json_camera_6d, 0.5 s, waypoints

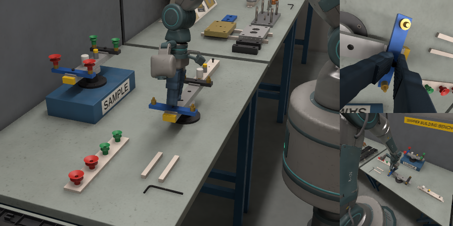R 8 -36 1419, -7 96 29, -36 24 -90, 7. Base. Camera 744, -1 -88 -47
{"arm": {"position": [0.008, -0.036, 1.419], "rotation": [0.929, 0.167, -0.331, -0.364, 0.244, -0.899], "gripper": 0.007}, "base": [0.000, 0.000, 0.000]}

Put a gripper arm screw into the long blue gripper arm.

{"arm": {"position": [0.008, -0.028, 1.423], "rotation": [0.929, 0.167, -0.331, -0.364, 0.244, -0.899], "gripper": 0.000}, "base": [0.000, 0.000, 0.000]}
